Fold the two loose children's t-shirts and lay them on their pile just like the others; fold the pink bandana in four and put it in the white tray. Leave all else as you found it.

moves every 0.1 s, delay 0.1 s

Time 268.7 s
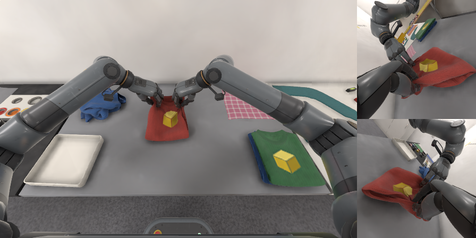C550 R504603357490598520400490499000t519548619i525561625m506557624r487553621e595571290 L472604357510597520401510500001t516451622i525433624m506435625r486439621e392573279 E500550

hold
hold
hold
hold
R500496498501501500500 L500496498501499500500
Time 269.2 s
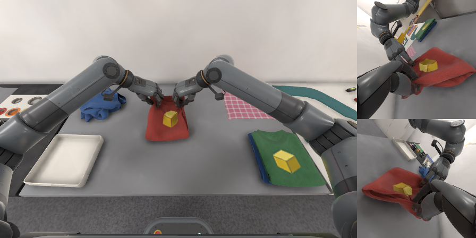C550 R504603357490598520400490499000t519548619i525561625m506557624r487553621e595571290 L471604357510597520401510500001t516451622i525433624m506435625r486439621e392573279 E500550

R500491496503501500500 L500492496502499500500
R500486493504500501500 L500487493504500500500
R501483491505500501500 L500482491505500500500
R501478489506501500500 L500478489506499500500
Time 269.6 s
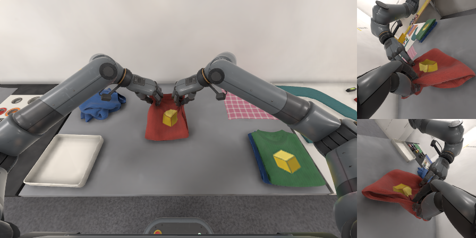C550 R504598355490596524401489500000t519548619i525561625m506557624r487553621e597570289 L471600355510596524401510500001t516451622i525433624m506435625r486439621e390572277 E500550

R501474487507501500500 L500475487507499500500
R502473486507501500500 L500473486507500500500e488488489
R502473485507501500500 L500473486507500499500e488487489
R502472485507501501500e512488493 L501473485506499500500
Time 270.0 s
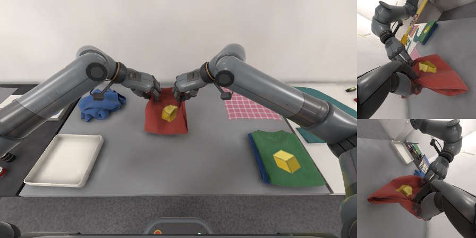C550 R505587350490593534401490500000t519548619i525561625m506557624r487553621e602567286 L472589350510593535401510500001t516451622i525433624m506435625r486439621e386568273 E500550

R504472485505501501500 L503472485505499500500
R506470485505501500500t503522488 L505469485505500500500
R508470484505500500500 L507470485505500500500
R509474485504500500500 L509475485504499500500
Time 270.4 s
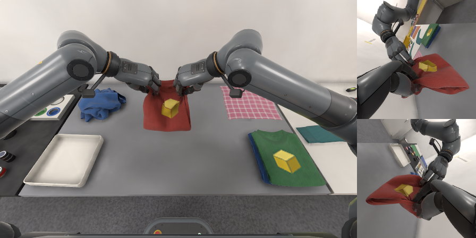C550 R507574343490590543401489500000t519548619i525561625m506557624r487553621e607561283 L473576344509590542401511500001t517451622i525433624m506435625r486439621e382563270 E500550

R510481487504500500500 L511481486504499500500
R512488491503498500500 L512488488503498500500
R513493494501496500500r500499500 L514492488501496500500
R515495495500495500500 L516495488500495500500
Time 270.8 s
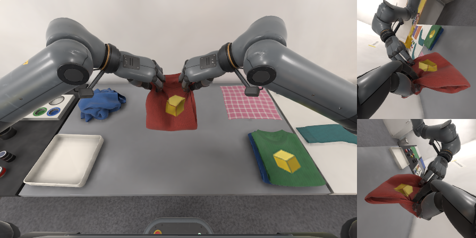C550 R511567339489587547401489498000t519548619i525561625m506557624r487553621e612557278 L478568338508588547401511497001t516451622i525433624m506435625r486439621e381560270 E500550

R516496495499494500500 L517496489500495500500
R518496495499494500500 L518496489500494500500
R520496495500495500500 L520496489500494500500
R522497495500495500500i498476490 L523497489500495499500
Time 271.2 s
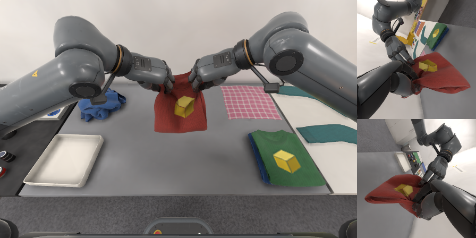C550 R518565336485588546401489489000t519548619i525561625m506557624r487552621e616556272 L485566333504588548401510489001t516451622i525433624m506435625r486439621e384559274 E500550

R523497496500494500500 L524497489500495500500e522518523
R525498497500494500500 L526497489500495500500e533530528
R526498497499495500500 L527498490500494500500t506470483e534522527
R528498496499495499500 L529498490500494500500e530506525
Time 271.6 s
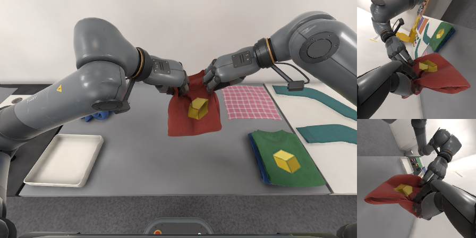C550 R529564334481587545402489481000t519548619i525561626m506557624r487552621e620555265 L496565328500588547402511481001t516451622i525433624m506435625r486439621e393565284 E500550

R530498496500494500500 L531497490500495500500i499514496e530496525
R531498497500494500500 L533498490500495500500
R532499498500495500500 L534498491500494500500
R534499498499495500500 L536498492501494500500t506470482
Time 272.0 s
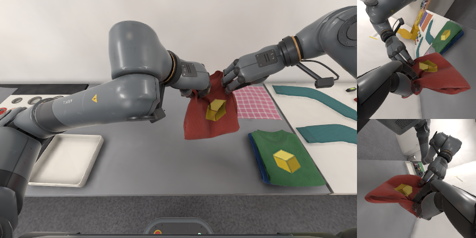C550 R541563333478587543404489473000t519548619i525561626m506557624r487552621e623556257 L510564324496588547404510473001t516451622i525433624m506435625r486439621e407566295 E500550

R536499498499495499500 L537499492500495500500
R537499498500494499500 L539499491500495499500
R537500499500495500500e502501491 L539499492500495499500
R534500500499496500500 L536499494500496500500
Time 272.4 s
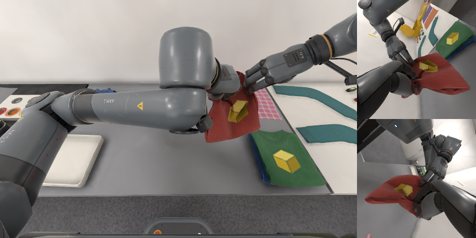C550 R557562332474587541407489465000t519548619i525561626m506557624r487552621e624558252 L526564321492588547407511465001t516451622i525433624m506435625r486439621e424562304 E500550

R528500500499496499500 L530500495500496500500m500515494
R521500500500497499500 L522500496
R515500500500498500500t503522488 L515499497500498499500
R507500499 L508499499
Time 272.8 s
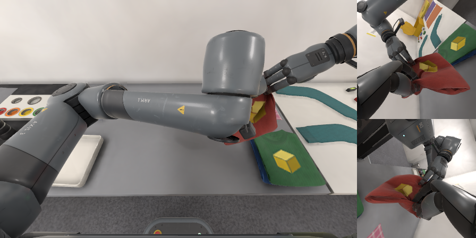C550 R568562332472587540409489460000t519548619i525561626m506557624r487552621e625559250 L538564319489588547409510460001t516451622i525433624m506435625r486439621e439558308 E500550

hold
R499500500500500499500
hold
hold
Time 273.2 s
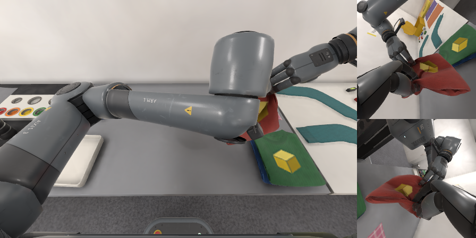C550 R570562332472588540409489460000t519548620i525561626m506557624r487552621e625559250 L539564319489588547410511459001t516451622i525433624m506435625r486439621e441557308 E500550

Rm500490495
hold
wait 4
B500500494
B500500482
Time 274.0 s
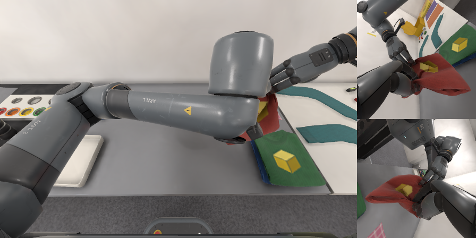C550 R570562332472588540409489460000t519548620i525561626m506557624r487552621e625559250 L539564319490588547409511459001t516451622i525433624m506435625r486439621e441557308 E500550

R501500499 L500500499 B500500464
L502500498 B500500449
L503500498500500501500 B500500438
R502499499 B500500432
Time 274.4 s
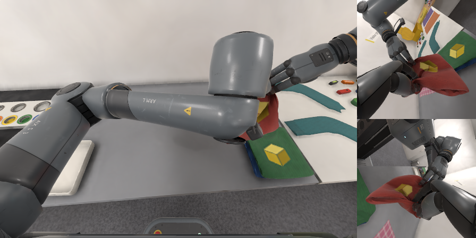C550 R570563332473588539409490460000t519548620i525561626m506557624r487552621e626559246 L540564319490588546409511459001t516451622i525433624m506435625r486439621e444557309 E500550

Li499514495 B500500430
B500500432
B500500439
B500500449
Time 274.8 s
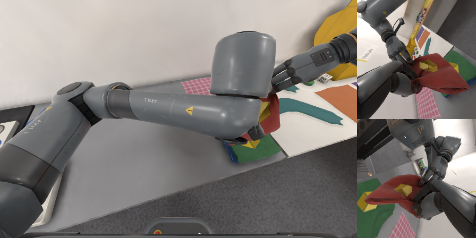C550 R570562332472588539409489460000t519548620i525561626m506557624r487552621e625559249 L540564319489588546409510459001t516451622i525433624m506435625r486439621e441557308 E500550

R499500500 B500500462
R498500500 L498499500 B500500479
hold
R498500501 L497500501
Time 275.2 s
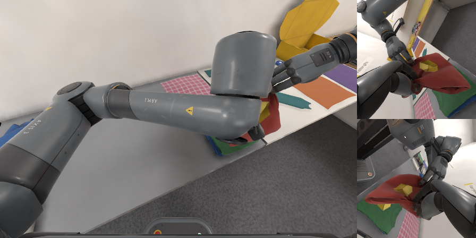C550 R570562332472587540409489460000t519548620i525561626m506557624r487552621e624559250 L540564319489588547409510459000t516451622i525433624m506435625r486439621e441557308 E500550

R498500501 L498500501
hold
hold
hold
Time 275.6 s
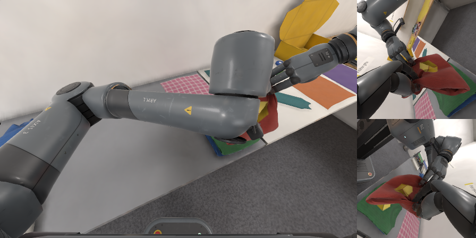C550 R570563332472588539409489460000t519548620i525561626m506557624r487552621e625559250 L539564319489588546409510459001t516451622i525433624m506435625r486439621e441557308 E500550

hold
hold
hold
R500502500 L500502500
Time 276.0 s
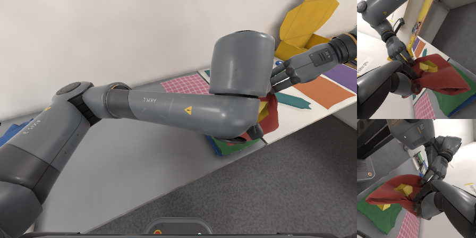C550 R570563332472588539409489460000t519548620i525561626m506557624r487552621e625559250 L539564319489588546409510459001t516451622i525433624m506435625r486439621e441557308 E500550

R500505500 L499506500
R499509500 L498509500
R499511501 L498512500
R499514502 L499515500
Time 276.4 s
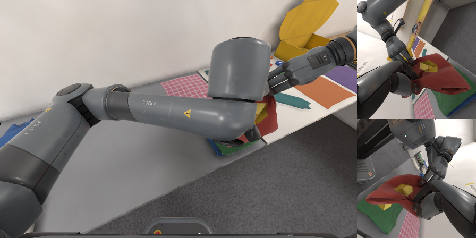C550 R570564332472588539409489460000t519548620i525561626m506557624r487552621e625560249 L539565319489588547409510459001t516451622i525433624m506435625r486439621e440558308 E500550

R499516502 L499516501
R499516503 L498517502
R498516503 L497517503500501500500
R497516504499499499500 L497517503499501500500
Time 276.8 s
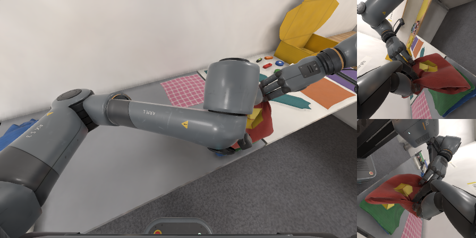C550 R569571333472588539409489460000t519548620i525561626m506557624r487552621e624563249 L538573319489588546409510459001t516451622i525433624m506435625r486439621e438562307 E500550

R497515506498499498500 L497516505498500499500
R496514508497500499500 L497515508497500499500
R495515509497500499500e497500511 L495515510497500499500
R495514510497500498500 L495514510497501498500
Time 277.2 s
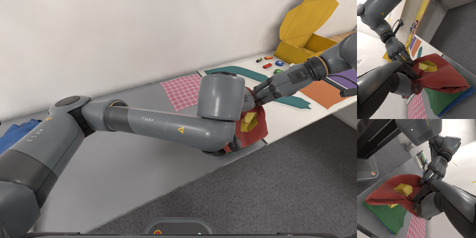C550 R568578335473589537409489459000t519548620i525561626m506557624r487552621e623565251 L537580321490589544409510459001t516451622i525433624m506435625r486439621e435566305 E500550

R495514510497500498500 L495514510496501498500
R495514510496499498500 L495513511496501498500
R495513511495499498500 L495513511495501497500
R495513511494500497500 L495513511494500497500
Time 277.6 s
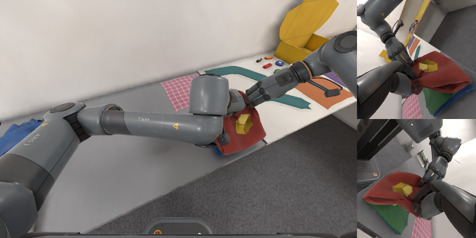C550 R566585340475592531409489459000t519548620i525561626m506557624r487552621e621566257 L535586326493592539409510460001t516451622i525433624m506435625r486439621e430570303 E500550

R494513511494500497500 L494513511494500498500
R494512511495499497500 L494513511494501498500
R494512511495499497500 L495512512495501497500
R495513511494499497500 L495513512495501497500
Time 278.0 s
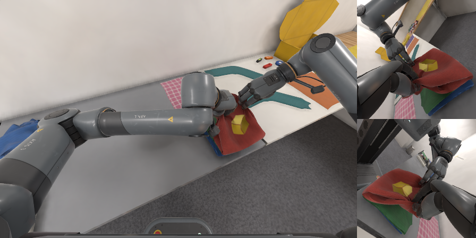C550 R564591345479595523409489459000t519548620i525561626m506557624r487552621e617568265 L533592330497595531409510460000t516451622i525433624m506435625r486439621e426573301 E500550

R495513511494499497500 L495513511494501497500
R495513511494499497500 L495513511493500497500
R494513511494500497500 L494514511493500497500
R495514510493500497500 L494514511493501497500
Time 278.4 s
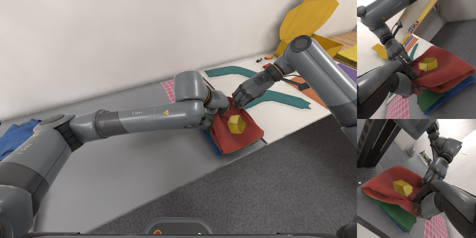C550 R562597349482598513409489459000t519548620i525561626m506557624r487552621e612569273 L531598335501598522409510459000t516451622i525433624m506435625r486439621e422575299 E500550

R495513510493499496500 L495514510493501497500
R496512509494499497500 L497512509494501497500
R497510507495499498500 L497510507495501497500
R498508505497500498500 L497507505496500498500
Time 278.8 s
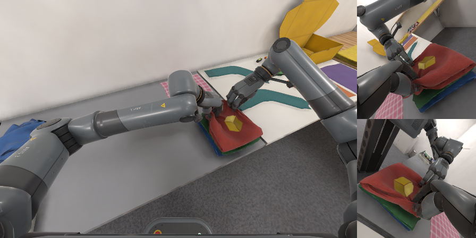C550 R560603353487599503409489459000t519548620i525561626m506557624r487552621e606570281 L529604339506599512409510460000t516451622i525433624m506435625r486439621e421577297 E500550

R498505503498500498500 L498505503498500499500
L499503502
hold
hold
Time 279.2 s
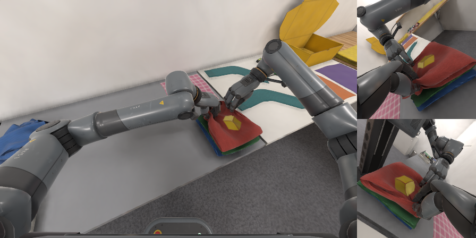C550 R559605355489599499409490459000t519548620i525561626m506557624r487552621e603570284 L529607341508599508409511459000t516451622i525433624m506435625r486439621e420578296 E500550

hold
R500500500
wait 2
L500500500499500500500
R500502501499500499500t502519490i498478491m500491496 L500502500t505474486i499511497m500514495
R500505501t500506498i499487495m500496498r500504500 L499504500498501500500t504477488i499510497m500513496
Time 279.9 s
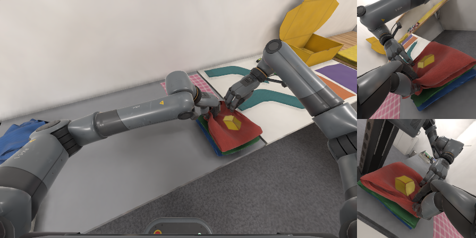C550 R559605355489599499409490459000t519548620i525561626m506557624r487552621e603570284 L529607341508599507409510459000t516451622i525433624m506435625r486439621e420578296 E500550

R500506501498500498500t499491503i500496498m500501500r499507500 L498505501497501500500t503485492i499510498m500511496e498497501
R501505502498500497500t498486504i500499499m500503500r499508500 L498505501497500500500t501503499i499508500m500507498
R501503502t498481504i500502499m500507500r499508500 L498503500498500501500t501516501i500504501m500503499r500498500
R502501501500499499500i500502500m500504500r500503500 L498502499498500501500t501515501i500505500m500503499r500501500
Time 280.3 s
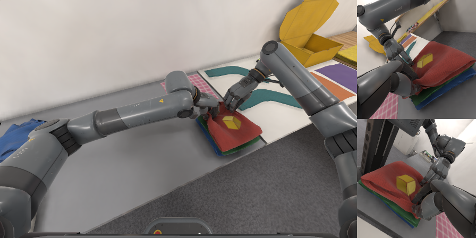C550 R560607355492600497409491460001t518541622i525559625m506558624r486557621e602570285 L528608341508600504409509460001t516453622i525435624m506436625r486439621e420577297 E500550

Rt500490500i501506499m500506500r499506500 L497501500499500501500t500519500i500498500m500497499r500496500
R502501501501500498500t500499500i500503500m500502501r500503500 L497501499499500502500t500508501i500501500m500499500r500499500
R503501501t500496500i501508500m500507501r499507500 L497501499t500508500i501495500m500493500r499493500
R503500501t500499500i500505500m500504500r500504500 L496501498t500502500r500496500
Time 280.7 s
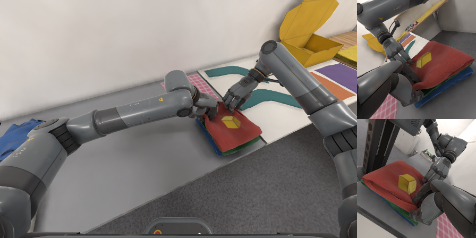C550 R561607356494600497409493459021t517527624i525565624m506564624r486564621e602570286 L527609341506600502409507460020t517472623i525435625m506436624r486436621e419577297 E500550

R504500502500500499500t500494500i501509500m500509500r499507500 L496501498499500501500t500506500i501492500m500490500r499492500
R504501502501500498500t500499500i500504500m500504500r500502500 L496501498499500502500t500502500i500496500m500495500r500498500
R504501502501500498500t500494500i501508500m500509500r499506500 L495500498t500506500i501493499m500492499r499494500
R505500502m500507500 L494500497500500502500t500504500m500494499
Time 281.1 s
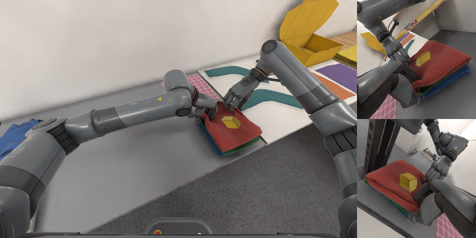C550 R562607356496600498409495459032t517524624i526573624m506571625r485570621e602569286 L525609340505600501409505459032t517477623i526428625m506427624r485429621e419576297 E500550

R508500504500500498500m500506500 L492501496499500502500
R512500505501500498500i500501500 L489500495499500502500m500501501r500499500
R514499506501500498500i500498500 L486499494i500502500m500504501
R514498507i500497500m500499500 L485499493499500501500i500503501m500505501
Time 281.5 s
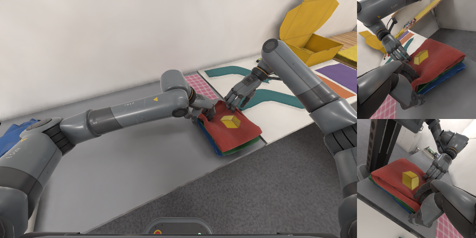C550 R566607358498600499409497459043t517520624i527580624m506578625r485574621e601568286 L522609338502600500409502459042t517480623i526421624m506422624r485426621e416576296 E500550

R512498506501500499500i500495500m500497500 L487499494499500502500i500504500m500504500
R510498504501500499500i499494500m500496500 L490498496i500504500
R508496503i499494500 L492495496m500501500
R507493502 L493493496m500499500
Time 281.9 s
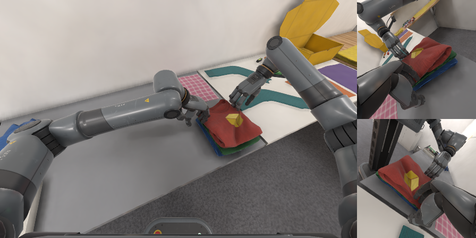C550 R571607360499600500409499459040t516519624i526577624m506576624r485574621e601566288 L516608335500600500409500459038t517481623i526425624m506427625r485426621e411575294 E500550

R505490501i500497500 L494489496m500499500
R505488500i500499500e503490502 L494487496
R504485500i500501500e505485501 L495485496
R504484500e505485500 L497484496
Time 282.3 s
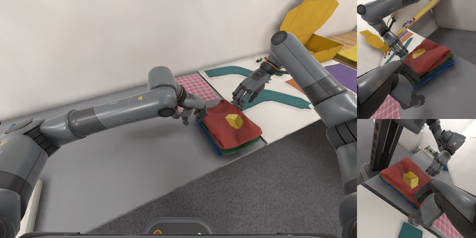C550 R574603361499600500409499459037t516519624i526572624m506574624r485574621e601564288 L513604334500600500409500459038t517481623i526426624m506426625r485426621e408573293 E500550

R502487499e503490501 L498486497
R501490499 L499490498
hold
R500498500 L500498500
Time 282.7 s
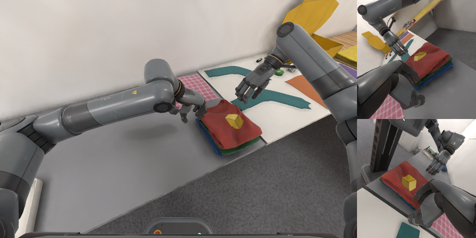C550 R575597361499600500409500459038t516519624i526574625m506574624r485574621e603559288 L512598333500600500409500459038t517481623i526426624m506426625r485426621e407571293 E500550

hold
hold
R500498492t500501500r500499500 L506498495t500499500i500501500m500501500r500501500
R500497482t500504500i500498500m500497500r500498500 L514497489t500495499i500502500m500502499r500504500
R501496473t501505499m500499500r500497500 L522496483t500498500i500501500m500502500r500502500
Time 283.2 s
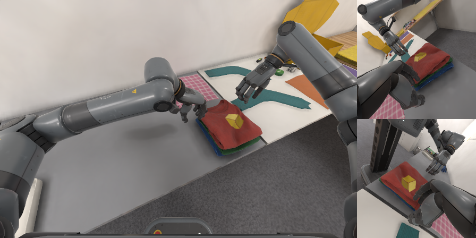C550 R575596359500600500409500459038t516519624i526574625m506574624r485574621e604559287 L513597332500600499409500459038t517481623i526427624m506426625r485426621e408571293 E500550

R502496467t501514497i499493499m500496499r500495500 L527497478t500497500i500501500r500505500
R501497466t500503500i500496500m500496500 L527498477t501487498i499507499m500504499
R500499467t500503500i500498500m500498500r500496500 L525499479t500497500i500504500m500504500r500504500
R500500468499500500500t501511497i499493499m500496499e518491473 L524500480t500498500m500505500
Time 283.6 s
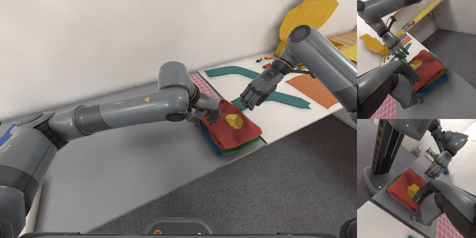C550 R575595347500600501409500459024t517529622i525568624m506570624r485569621e613560276 L523596323500600500409500459030t517475623i526429624m506428624r485431621e415572297 E500550

R500502468t500500501i500497500m500497500r500497500 L524502480t499501501i500502501r500503500
R500505469t500503500i500497500m500498500 L523506480t500498500i500501500m500500499r500502500
R499509472t501509498i500495499m500496500 L521510481t501487497i499507498m500502499
R500511481t500497500i500502500m500501500 L515512487t500501500i500501500m500499500
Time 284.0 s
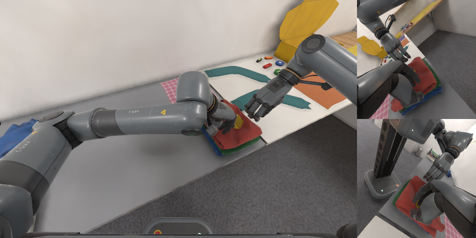C550 R575596333501600500409501459018t517531623i525565624m506567624r486566621e621556263 L534597315500600500409500459022t517472623i525433625m506433624r486434621e424574300 E500550

R500513490t500504499i500498500m500498500 L507513494t501493498i500505499m500503500
R500515496t499491502i500503501m500500501 L502515498t499506502i500498501m500500501
R500516499 L500517499t500499500i500501500
R500515499 L500515499t501489497i500506499m500503499r500504500
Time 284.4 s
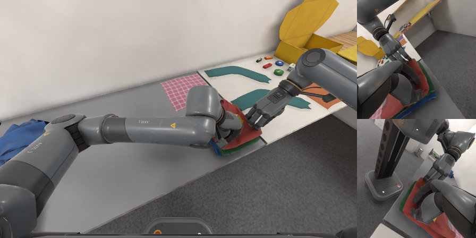C550 R575602327500600500409500459014t517534622i525564624m506565624r486566621e623556258 L538603311500600500409500459014t517466622i525437624m506434624r486434621e428577300 E500550

R501513499 L500512499t500503501i500499501m500501500r500501500
R501509500 L500509499
L499505500r500498500
R501502501 L498502500
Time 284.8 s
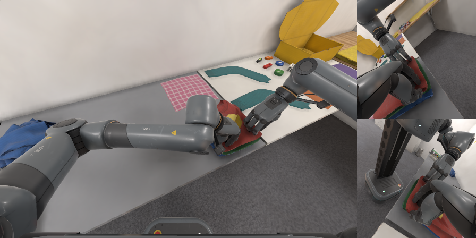C550 R575607327500600500409500459020t517528623i525565624m506565625r486566621e623558258 L538609311500600500409500459014t517467623i525437624m506435624r486436621e427579298 E500550

R503501501 L497502499i500497500
R504500502 L497501499i500497500r500499500
R504498503 L496499499m500500501
R503493504m500499499 L494493500
